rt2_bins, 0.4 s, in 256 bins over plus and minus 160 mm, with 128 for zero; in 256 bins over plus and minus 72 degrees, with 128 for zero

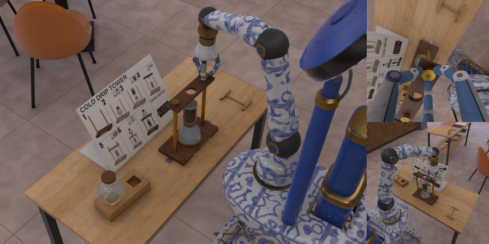R 459 -160 300, 0 1 -100, -98 17 0, 24, tips 0 -19 146, 18 11 147, -17 11 146. Base. Camera -211 1041 1435, 38 -59 -71, -84 -55 1

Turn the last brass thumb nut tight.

0 128 127 128 128 127 192 200 128 125 129 132 130 129 124 131 129 128 128 128
